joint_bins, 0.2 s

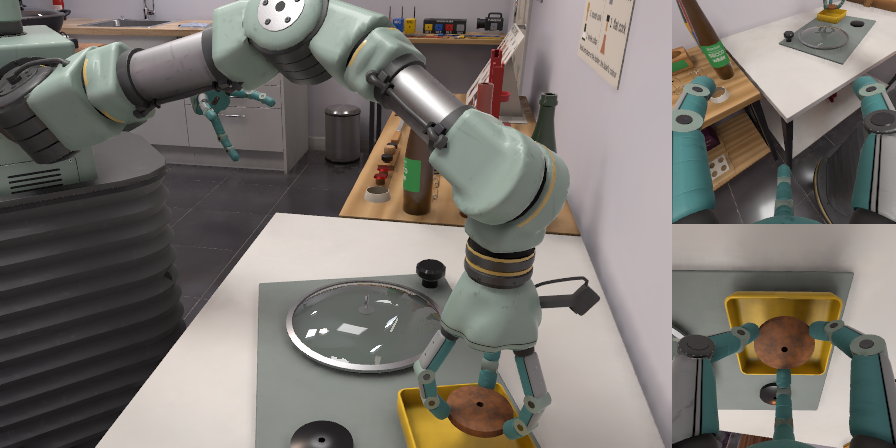R joints 119 40 122 60 19 75 -137, 338 -726 68, 0 1 -100, -82 -58 0, 60, tips 0 -37 146, 34 18 147, -34 19 146. L joints 37 46 -24 128 -106 74 -104, 427 85 163, 20 -89 -40, -83 -37 42, 142, tips 0 82 147, 71 -41 147, -71 -41 147. Torso joints 292. Camera -29 -1051 476, 47 78 -41, 85 -52 -1

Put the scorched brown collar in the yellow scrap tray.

127 128 128 128 129 126 128 81 128 128 128 128 128 128 128 128 128 128 128 128 128 128 128 128 255 128 128 128 128 128 128 128 128 128 128
